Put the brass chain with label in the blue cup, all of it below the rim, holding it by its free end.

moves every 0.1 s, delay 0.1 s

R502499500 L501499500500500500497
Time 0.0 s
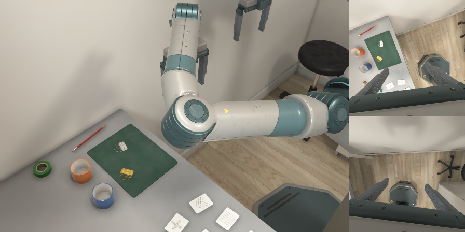C546 R580702565500600500583500556128e662644584 L511694469500600500583500556128e511645386

L497502497500499500500
L490507492500496500493e498514496
R501499499 L478515483500492500500e498527488
L466524474500488500492e500535481
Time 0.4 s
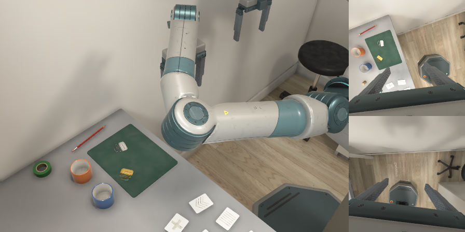C546 R580702565500600500583500556128e662644584 L509695468500600500582500558118e511646385

L456530467500485500500
L452533464500483501493
L451534463500483501500
L451535463499483501493
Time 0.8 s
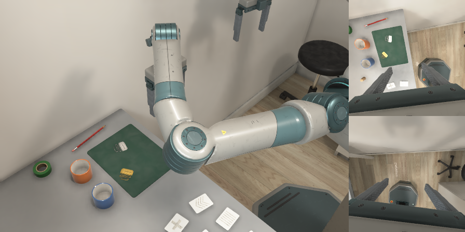C546 R580702565500600500583500556128e662644583 L495705458501600501571499570103e511658378

L451536464499483501500
L451538464499482501493
L452541465500482501500
L454544466500482501493
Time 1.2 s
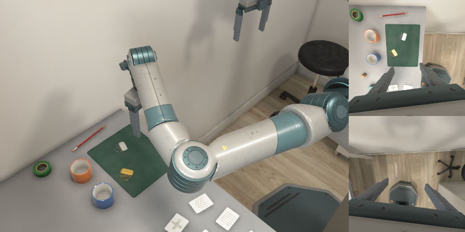C546 R580702565500600500583500556128e662644584 L479717447501600500556499583089e513668372

L458547468500483502500
L461551471499483502494
L468553476499484502500
L475553482500485501500
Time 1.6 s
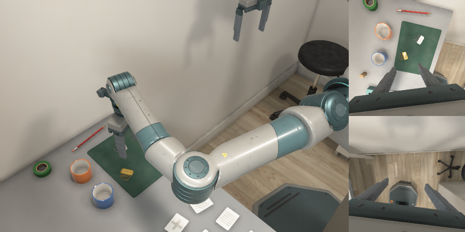C546 R580702565500600500583500556128e662644584 L465733436501600500539499592076e515674369

L484545488500488502500
L491535493
R502499500 L497521497500496501500
L499510499
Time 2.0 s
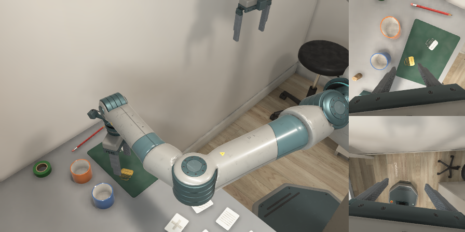C546 R580702565500600500583500556128e662644584 L459748432500600500528500596076e515675368

L501503500
hold
hold
hold
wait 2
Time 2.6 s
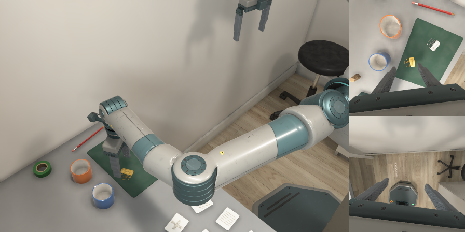C546 R580702565500600500583500556128e662644584 L459750432500600500527500596076e515675369

L502498500
L502497500
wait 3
L500504498494498502460
L499510496488497503460
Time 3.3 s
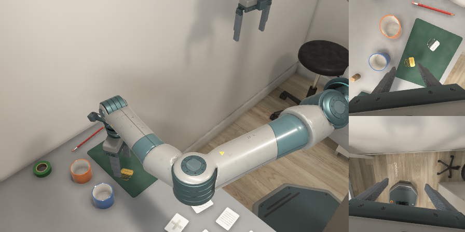C546 R580702565500600500583500556128e662644584 L459749432500600500527500596076e515675368

L498515495483495504460
Re497501499 L497516495482495504477e483488533
L497516494481494505500e483492535
L497516494481494505500e483496537
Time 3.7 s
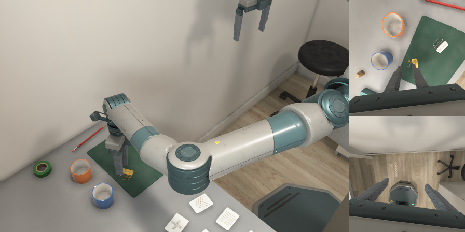C546 R580702565500600500583500556128e662644584 L458754431497599485522515596036e512671375

L497517494481494505500e483499540
L497515495482495504500e484503540
L498511497487497503500
hold
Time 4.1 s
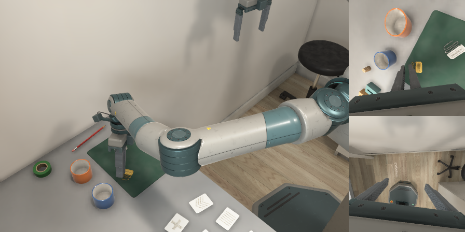C546 R580702565500600500583500556128e662644584 L457759429494593464515536592014e507670386

hold
hold
hold
hold
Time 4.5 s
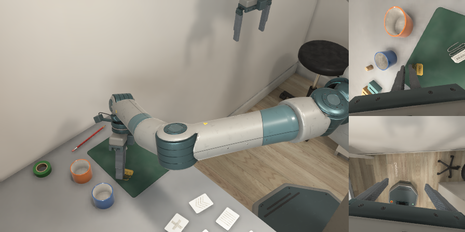C546 R580702565500600500583500556128e662644584 L456761429494591458513542590014e506671390

hold
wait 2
L501499499500499500500
L500501498
L500503498
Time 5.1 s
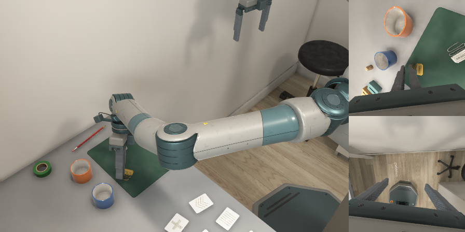C546 R580702565500600500583500556128e662644584 L456761429494591458513542590014e506671390

L500505498
L501505498
L501505498
L501505498
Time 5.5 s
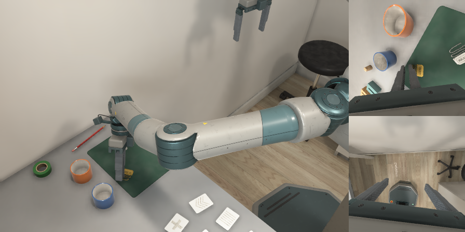C546 R580702565500600500583500556128e662644584 L456763428494591458512542590014e505671391

L501505498
L501505498
L501505498
L501498499
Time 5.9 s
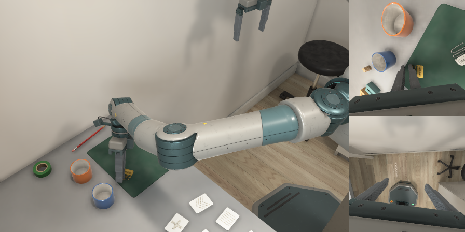C546 R580701565500600500583500556128e662644584 L456765428494591458512542590013e505672391

hold
hold
hold
hold
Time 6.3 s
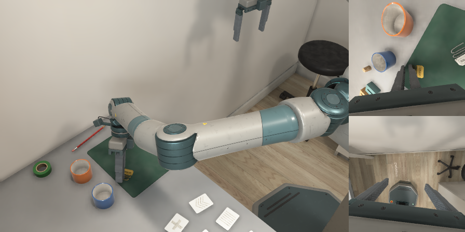C546 R580702565500600500583500556128e662644583 L456765428494591458512542590014e505672391

hold
L502500502508500499500
L502502504516500498500
L502503505523500497500
L502503505525500497500
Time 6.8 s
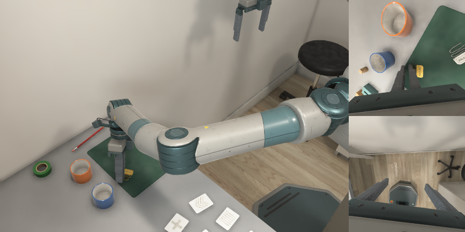C546 R580702565500600500583500556128e662644584 L456765428495594467513533593013e507672387

L502503504526500496500
L502503503525500497500
L501502502518500498500
L501501501510500499500
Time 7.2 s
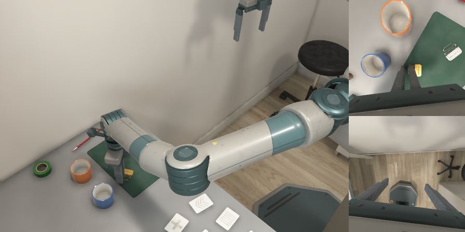C546 R580702565500600500583500556128e662644584 L456766429499600494514506599013e512674375

hold
L501499500501500500487
hold
hold
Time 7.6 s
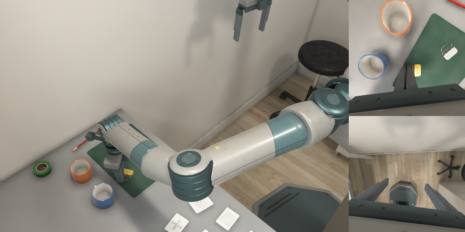C546 R580702565500600500583500556128e662644584 L456766430500600500514500599000e514675371

hold
L501498500
L501492500
L501484500
L501473500
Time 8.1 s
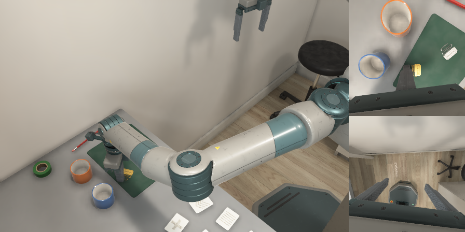C546 R580702565500600500583500556128e662644584 L456766430500600500514500599000e514675371

L502466499
L501472500
hold
L501493500
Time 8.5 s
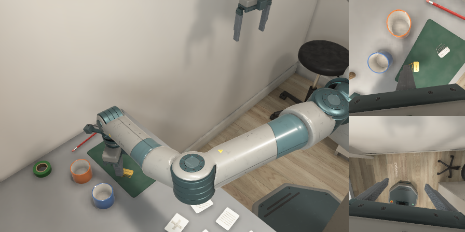C546 R580701565500600500583500556128e662644584 L456757430500600500514500599000e515675369

hold
hold
hold
hold
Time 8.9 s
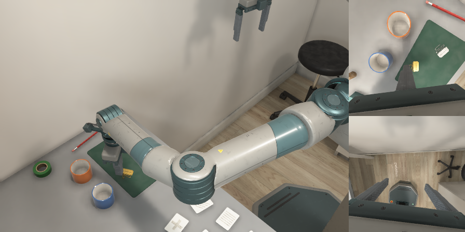C546 R580702565500600500583500556128e662644584 L456756430500600500514500599000e515674369

hold
hold
hold
hold
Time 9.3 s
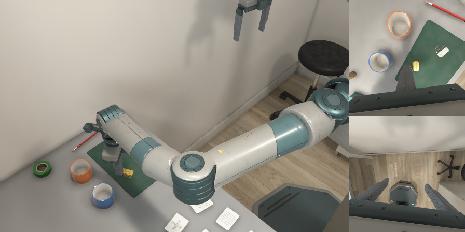C546 R580702565500600500583500556128e662644584 L456756430500600500514500599000e515674369

hold
hold
hold
hold
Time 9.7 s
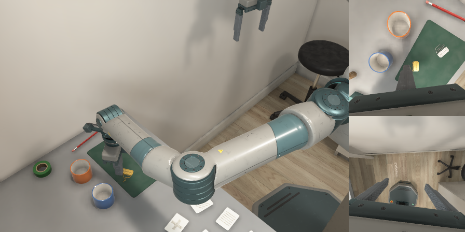C546 R580702565500600500583500556128e662644584 L456756430500600500514500599000e515674369

hold
hold
hold
hold
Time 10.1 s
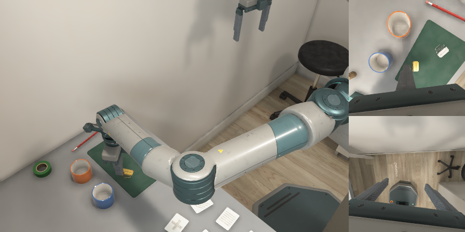C546 R580702565500600500583500556128e662644584 L456756430500600500514500599000e515674369

hold
hold
hold
hold
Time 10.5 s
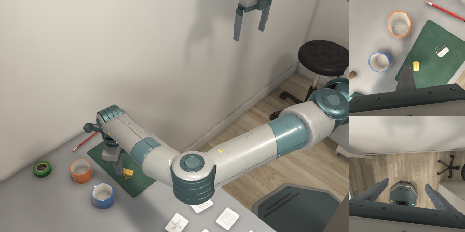C546 R580702565500600500583500556128e662644584 L456756430500600500514500599000e515674369

hold
hold
hold
hold
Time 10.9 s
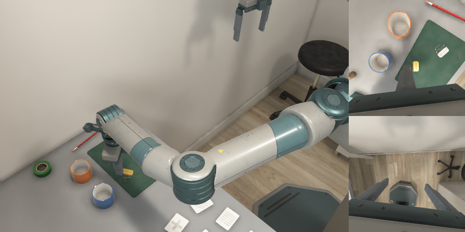C546 R580702565500600500583500556128e662644584 L456756430500600500514500599000e515674369

hold
hold
hold
hold
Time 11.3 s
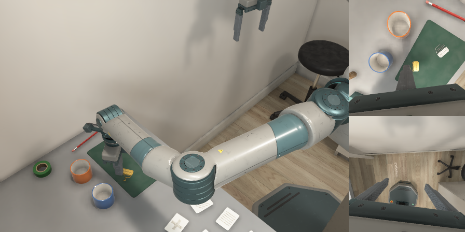C546 R580702565500600500583500556128e662644584 L456756430500600500514500599000e515674369

hold
hold
hold
hold
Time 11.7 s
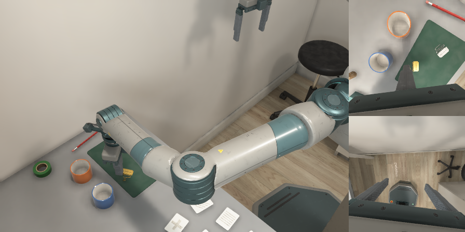C546 R580702565500600500583500556128e662644584 L456756430500600500514500599000e515674369

hold
hold
hold
hold
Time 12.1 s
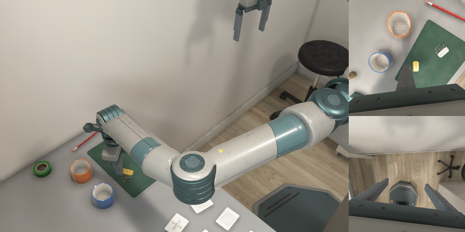C546 R580702565500600500583500556128e662644584 L456756430500600500514500599000e515674369

hold
hold
hold
hold
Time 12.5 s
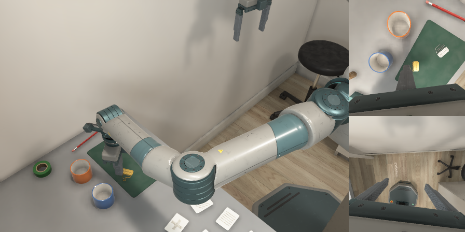C546 R580702565500600500583500556128e662644584 L456756430500600500514500599000e515674369

hold
hold
hold
hold
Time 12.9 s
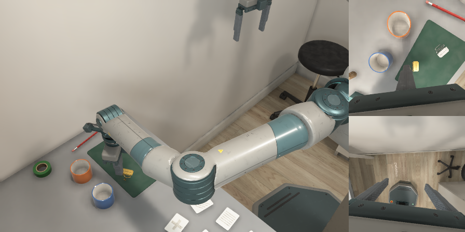C546 R580702565500600500583500556128e662644584 L456756430500600500514500599000e515674369

hold
hold
hold
hold
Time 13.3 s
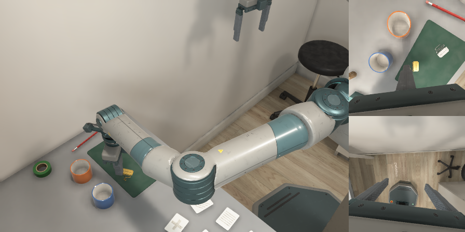C546 R580702565500600500583500556128e662644584 L456756430500600500514500599000e515674369

hold
hold
hold
hold
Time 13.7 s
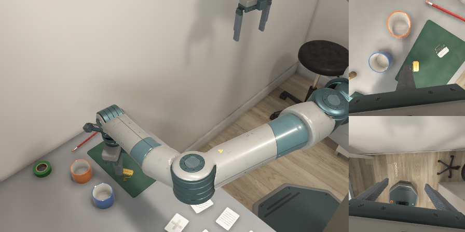C546 R580702565500600500583500556128e662644584 L456756430500600500514500599000e515674369

hold
hold
hold
hold
